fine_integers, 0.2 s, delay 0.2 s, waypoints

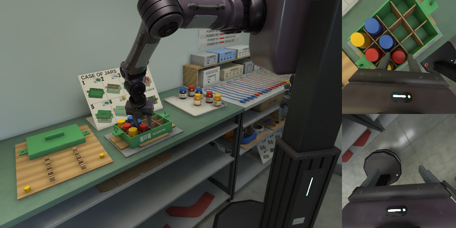R 285 -244 805, 0 0 -100, 0 -100 0, 110. L 207 554 897, 33 -8 -94, -25 -97 -1, 49. Base. Camera -658 542 1349, 89 -12 -43, -15 -99 -4
28526,-24431,80458,31393,3,-35,11000,20679,55382,89745,30347,-3885,5364,4857,0,0,0

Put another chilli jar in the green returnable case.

28537,-24490,80438,31407,1,-20,11000,21517,54243,96745,30246,-3850,5415,4857,-12,4,1
